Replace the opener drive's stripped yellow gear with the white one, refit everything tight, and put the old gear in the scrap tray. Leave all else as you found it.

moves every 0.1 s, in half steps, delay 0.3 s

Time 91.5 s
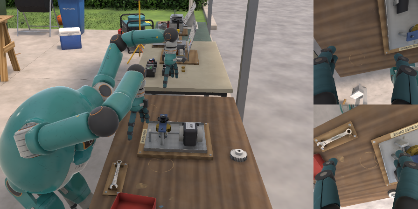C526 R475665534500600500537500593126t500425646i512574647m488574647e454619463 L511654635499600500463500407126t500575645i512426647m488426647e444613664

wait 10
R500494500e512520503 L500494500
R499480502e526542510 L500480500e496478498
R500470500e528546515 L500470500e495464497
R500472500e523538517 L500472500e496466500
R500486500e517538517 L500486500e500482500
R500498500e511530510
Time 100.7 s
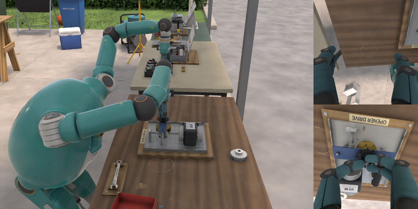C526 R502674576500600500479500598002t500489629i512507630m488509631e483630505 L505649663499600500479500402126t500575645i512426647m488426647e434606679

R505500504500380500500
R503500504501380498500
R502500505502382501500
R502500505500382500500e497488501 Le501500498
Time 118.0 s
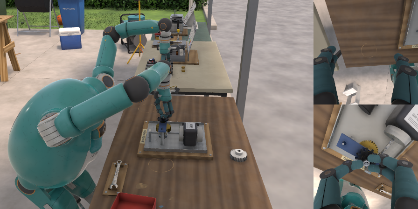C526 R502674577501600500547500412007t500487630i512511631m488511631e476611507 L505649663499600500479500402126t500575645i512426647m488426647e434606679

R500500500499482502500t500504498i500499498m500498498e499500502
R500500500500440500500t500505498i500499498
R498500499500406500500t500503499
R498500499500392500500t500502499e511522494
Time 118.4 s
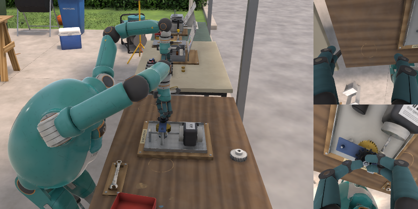C526 R502674577501600500541500409005t500486630i512507631m488509631e476610507 L505649663499600500479500402126t500575645i512426647m488426647e434606679

R499500497500388500500t500503498i500497498m500497498
R499500497500388500500e509520491
R501498498500388500500t500504498m500496498
R501498498500390500500
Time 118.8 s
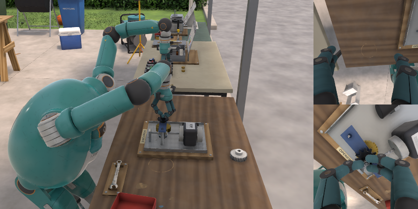C526 R502674577500600500586500448003t500488629i512508631m488508630e478614506 L505649663499600500479500402126t500575645i512426647m488426647e434606679

R501500498502390501500t500504498i500495497e507518494
R501500498500388500500
R503498499500388500500
R503498499500390500500e504514500
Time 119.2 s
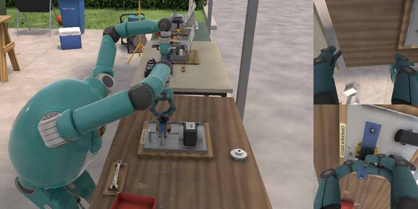C526 R502674577500600500596500528002t500488629i512508631m488508630e480619505 L505649663499600500479500402126t500575645i512426647m488426647e434606679

R503498499502390501500
R503498499500388500500
R503500499500388500500e504514502
R502500501500390500500
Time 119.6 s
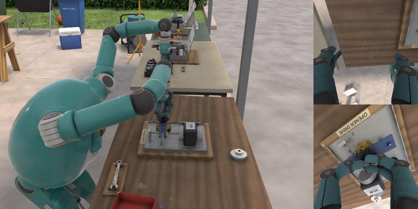C526 R502674576500600500543500590002t500488629i512507631m488508630e481623505 L505649663499600500479500402126t500575645i512426647m488426647e434606679

R502498501500390500500
R502498501500388500500e503512504
R502500501500388500500
R502498501500390500500
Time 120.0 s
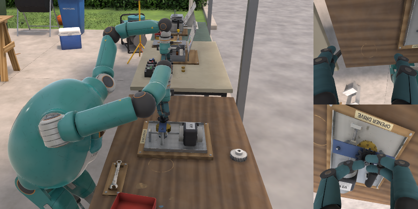C526 R502674576500600500462500593002t500489629i512507631m488508630e482626505 L505649663499600500479500402126t500575645i512426647m488426647e434606679

R502498501500390500500e502506505
R501500503500388500500
R501500503500388500500
R499500502500388500500i500494497m500495498e501506503
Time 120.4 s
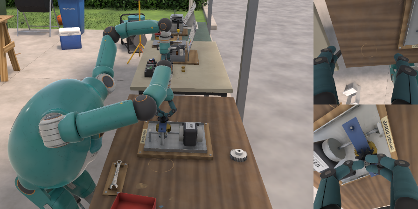C526 R502674577500600500406500535002t500489629i512507631m488508630e483629506 L505649663499600500479500402126t500575645i512426647m488426647e434606679

R499500502500390500500t500502499i500496498m500497499
R499500502500390500500t500501500i500499500m500499500
R500500500500406500500t500499500i500501500m500501500
R500500500500448500500t500497500i500503500m500503500
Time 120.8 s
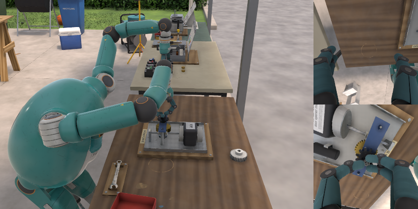C526 R502674577500600500412500453001t500489628i512508631m488508630e483631506 L505649663499600500479500402126t500575645i512426647m488426647e434606679

R500500500500484500500t500496500i500504500m500504500
Rt500494501i500508500m500507500
Rt500497500i500507499m500508500
Ri500504499m500505500
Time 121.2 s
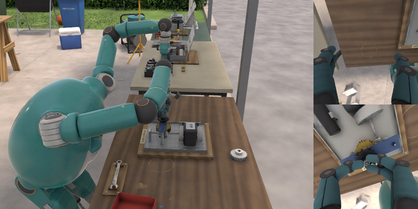C526 R502674577501600500456500410004t500488629i512509631m488509631e484633507 L505649663499600500479500402126t500575645i512426647m488426647e434606679

R500500500500502500500m500502500
R502500501500534500500
R503500499500578500500t500500501e498488499 Le501500498
R501500498500602500500
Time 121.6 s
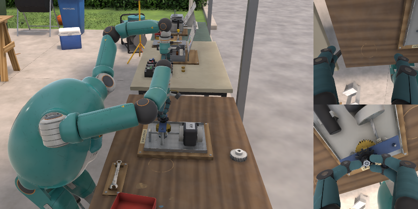C526 R502674577501600500457500410016t500483629i512516631m488516630e484633507 L505649663499600500479500402126t500575645i512426647m488426647e434606679

R501500498500608500500
R500500500500612500500e497486501
R500500500499612502500
R499500497500610500500
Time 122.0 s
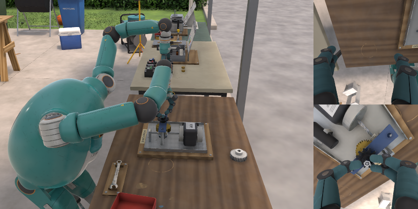C526 R503674577501600500420500439016t500483629i512516630m488516631e484631506 L505649663499600500479500402126t500575645i512426647m488426647e434606679

R499500497500610500500
R501500498500610500500e497488496
R501500498500612500500
R498500499500612500500e496482498
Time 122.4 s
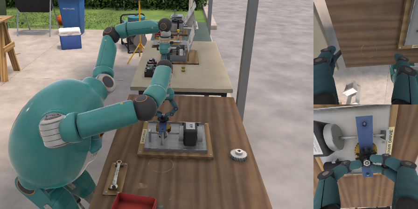C526 R502674577500600500402500519016t500483630i512516630m488516631e483629506 L505649663499600500479500402126t500575645i512426647m488426647e434606679

R498500499500612500500
R498500499499610502500
R498502499499610502500e496488498
R498500499500612500500
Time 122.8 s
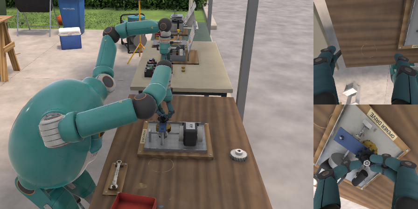C526 R502674576500600500447500585016t500483630i512516630m488516631e483627505 L505649663499600500479500402126t500575645i512426647m488426647e434606679

R497500501500612500500
R499500502500610500500e494480499
R499500502500610500500
R498500499500612500500
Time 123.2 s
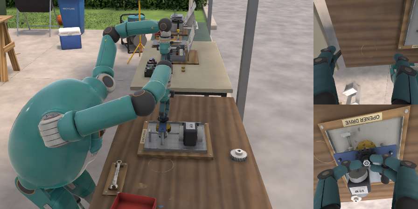C526 R502674576499600500528500596016t500483630i512516630m488516631e482624505 L505649663499600500479500402126t500575645i512426647m488426647e434606679

R497500501500610500500e493480501
R499500502500610500500
R501500503500610500500e490476507
R501500503500612500500
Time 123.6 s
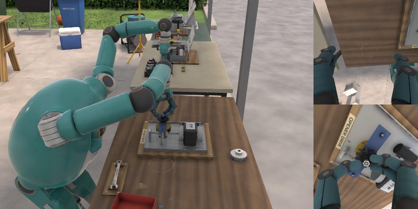C526 R502674577500600501590500544016t500483630i512516630m488516631e481620504 L505649663499600500479500402126t500575645i512426647m488426647e433605679

R502500501500612500500t500502500i500498500m500498500
R500500500499610502500t500505500i500495500m500495500e489478508
R502500501500608500500
R501500503500578500500t500504500i500495500m500495500
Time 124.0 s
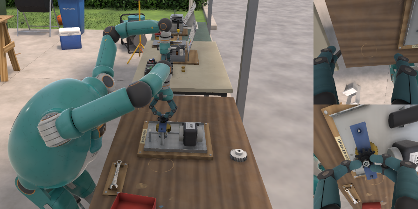C526 R502674577501600501593500464016t500483630i512516630m488516631e479615505 L505649663499600500479500402126t500575645i512426647m488426647e434606679

R500500500500534500500t500498500i500495500m500495500
Ri500495500m500495500
Ri500495500m500495500
Rt500501499i500500499m500500499
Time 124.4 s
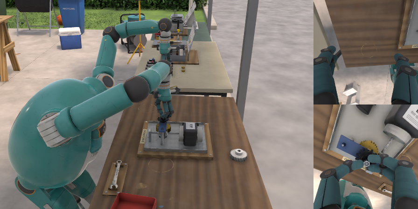C526 R502674577500600500545500411007t500487630i512511631m488512631e477611507 L505649663499600500479500402126t500575645i512426647m488426647e434606679

R499500502500466500500t500504499i500499499m500499499
R497500501500422500500t500504498m500499498e506512496
R498500499500396500500
R499500497500390500500i500498499m500498499
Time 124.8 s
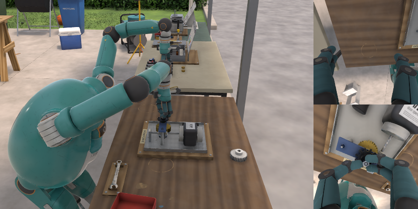C526 R502674577501600500542500409005t500485630i512507631m488508631e477611507 L505649663499600500479500402126t500575645i512426647m488426647e434606679

R499500497500390500500t500502499m500498499e511522496
R501500498500388500500t500503499m500497499
R501500498500388500500t500503498i500497498e508520497
R501500498500388500500t500504498
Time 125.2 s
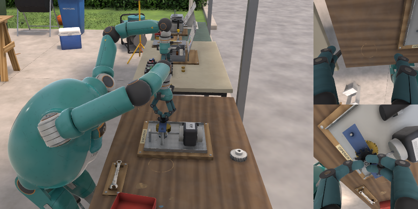C526 R502674577500600501590500456003t500488629i512508630m488508630e479615505 L505649663499600500479500402126t500575645i512426647m488426647e433606679

R501500498500388500500
R501500498500390500500t500505498i500496498m500497498e505516498
R503500499500390500500
R503498499500390500500
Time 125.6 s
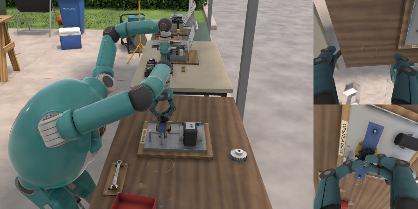C526 R502674577500600500593500537002t500488629i512507630m488507630e480620505 L505649663499600500479500402126t500575645i512426647m488426647e434606679

R503500499502388501500e504512500
R503500499500388500500
R502500501500390500500
R504500502500390500500
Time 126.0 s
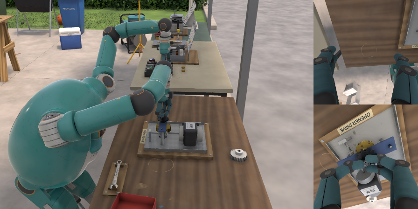C526 R502674576500600500535500594001t500489629i512507630m488507630e482624505 L505649663499600500479500402126t500575645i512426647m488426647e434606679

R504498502500388500500e502510505
R502500501500390500500
R501500503500388500500
R501500503500390500500i500495498m500496499e502508505
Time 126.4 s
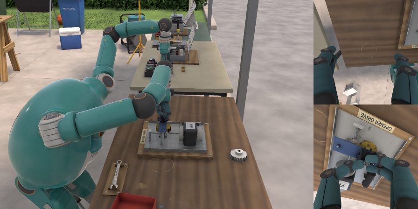C526 R502674576500600500454500589001t500489629i512507630m488507630e483627505 L505649663499600500479500402126t500575645i512426647m488426647e434606679

R501500503500390500500
R501500503500388500500
R501500503500388500500e501506503
R499500502500388500500t500503499m500496498
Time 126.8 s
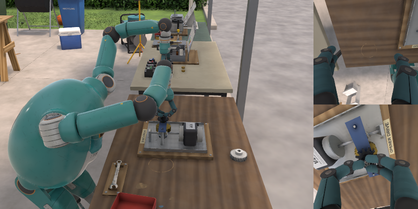C526 R502674577500600499404500526001t500489629i512507630m488507630e483629506 L505649663499600500479500402126t500575645i512426647m488426647e434606679

R499500502500388500500t500501499i500498499m500498499
R499500502500390500500t500499500i500501500m500501500
R499500502500422500500t500498500i500502500m500502500
R500500500500466500500t500497500i500503500m500503500
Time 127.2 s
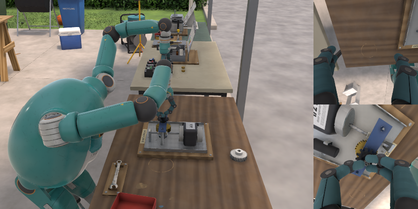C526 R502674577501600499416500446001t500489629i512507631m488507631e484631506 L505649663499600500479500402126t500575645i512426647m488426647e433605679

Rt500496500i500504500m500504500
Rt500495500i500507500m500508500
Rt500497500i500507500m500508500
Ri500504500
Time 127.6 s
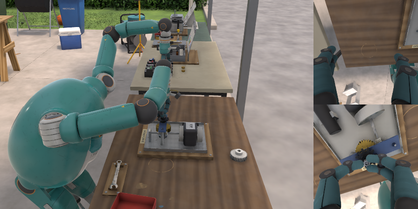C526 R502674577501600500458500409005t500487629i512509631m488509631e484633507 L505649663499600500479500402126t500575645i512426647m488426647e433605679

R500500500500510500500m500502500
R500500500500550500500m500499500e499490497
R500500500500592500500m500499500
R501500498500608500500
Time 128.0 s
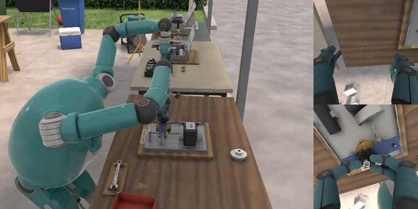C526 R502674577501600500458500409016t500483629i512516631m488517631e484633507 L505649663499600500479500402126t500575645i512426647m488426647e433605679

R503502499500612500500e497492496
R503500499500610500500
R501500498500612500500e497488496
R499500497500610500500
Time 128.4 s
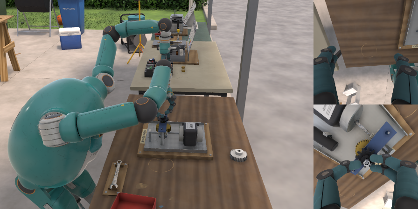C526 R502674577501600499416500446017t500483629i512516631m488516631e484632507 L505649663499600500479500402126t500575645i512426647m488426647e433605679

R499500497500610500500
R498498499502612501500e497484496
R498500499500612500500
R498500499499612502500
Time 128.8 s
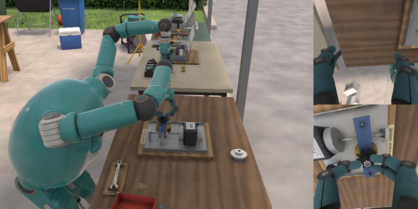C526 R503674577500600499403501526017t500483629i512516631m488516631e483629506 L505649663499600500479500402126t500575645i512426647m488426647e434606679

R498502499500610500500e497488496
R498500499500612500500
R498500499500612500500
R500502500500610500500e495482497
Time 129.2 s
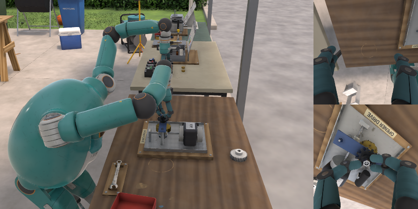C526 R502674576500600500455500589017t500483629i512516631m488516631e483627505 L505649663499600500479500402126t500575645i512426647m488426647e434606679

R500500500500610500500
R497498501500612500500
R497500501500612500500e494482499 L500500500
R499500502500612500500
